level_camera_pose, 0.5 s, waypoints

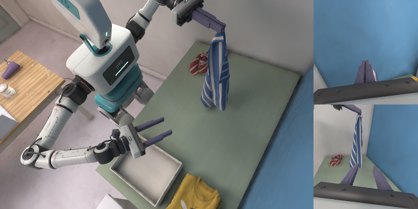R -106 700 302, 86 24 45, 47 0 -88, 56. L 127 447 534, 70 17 -70, -71 0 -71, 3. Base. Camera 1004, -17 85 50, 98 20 0
R473675325586524545547500412056 L532612383570517430429500429003 B500500500

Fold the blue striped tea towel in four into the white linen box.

R476675330583522551552500415056 L526611384553517417416500447001
